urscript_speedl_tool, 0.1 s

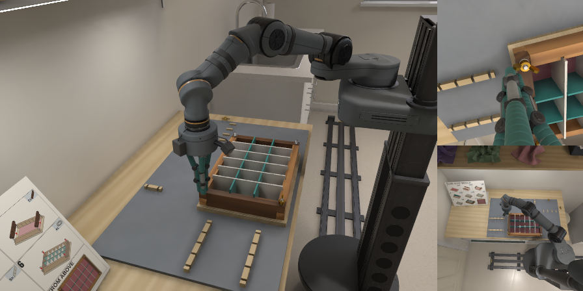R -64 568 735, 1 100 0, -20 0 98, 2. Base. Camera 671, -2 50 86, 100 3 0

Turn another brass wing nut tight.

speedl(in_tool([0.049, 0.085, 0.003, -0.03, 0.01, -0.79]), a=5)
rq_move(255)
set_base([0.000, 0.000, 0.00])
